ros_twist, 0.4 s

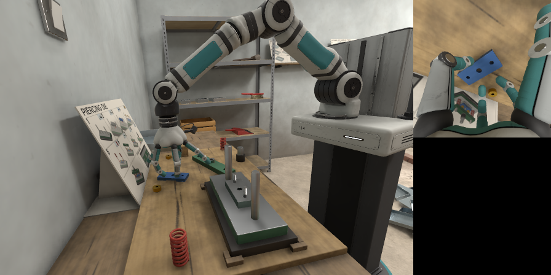R 671 -129 853, 0 0 -100, 61 80 0, 60, tips 0 -38 146, 112 -36 129, 22 31 146, -22 31 147, -111 -36 131. Base. Camera 795 458 1112, -38 -89 -26, -91 41 -6

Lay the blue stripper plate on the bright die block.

twist: {linear: {x: 0.000, y: -0.001, z: -0.047}, angular: {x: 0.00, y: 0.00, z: 0.00}}
gripper: {position: 0.060}
thumb: {thumb_x: 0.000, thumb_y: 0.000, thumb_z: 0.000}
index: {index_x: 0.000, index_y: 0.000, index_z: 0.000}
middle: {middle_x: 0.000, middle_y: 0.000, middle_z: 0.000}
ring: {ring_x: 0.000, ring_y: 0.000, ring_z: 0.000}
little: {little_x: 0.000, little_y: 0.000, little_z: 0.000}
cmd_vel: {linear: {x: 0.000, y: 0.000}, angular: {z: 0.000}}
